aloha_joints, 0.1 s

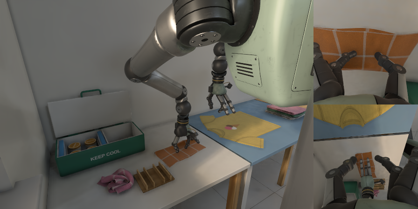R joints 93 17 -113 91 -67 2 -33, 531 -67 213, 2 0 -100, -95 -30 -2, 44, tips 0 -32 145, 23 103 129, 0 30 147, -23 102 129. L joints 65 26 -106 82 -61 -20 80, 473 143 25, 0 2 -100, -42 91 2, 44, tips 0 31 145, 23 -103 129, 0 -30 147, -23 -101 131. Torso joints 887. Base. Camera -312 401 573, 93 -15 -34, -17 -98 -3
[1.132, 0.446, -1.843, 1.431, -1.069, -0.341, 1.391, 0.35, 0.000, 0.031, 0.145, 0.023, -0.103, 0.129, 0.000, -0.030, 0.147, -0.023, -0.101, 0.131, 1.630, 0.290, -1.973, 1.584, -1.177, 0.034, -0.581, 0.35, 0.000, -0.032, 0.145, 0.023, 0.103, 0.129, 0.000, 0.030, 0.147, -0.023, 0.102, 0.129, 0.887, 0.000, 0.000, 0.000]

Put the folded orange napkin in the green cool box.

[1.132, 0.435, -1.869, 1.414, -1.041, -0.332, 1.388, 0.35, 0.000, 0.031, 0.145, 0.023, -0.103, 0.129, 0.000, -0.030, 0.146, -0.023, -0.103, 0.128, 1.631, 0.290, -1.972, 1.584, -1.178, 0.035, -0.582, 0.36, 0.000, -0.032, 0.145, 0.023, 0.103, 0.129, 0.000, 0.031, 0.147, -0.023, 0.102, 0.129, 0.886, 0.000, 0.000, 0.000]
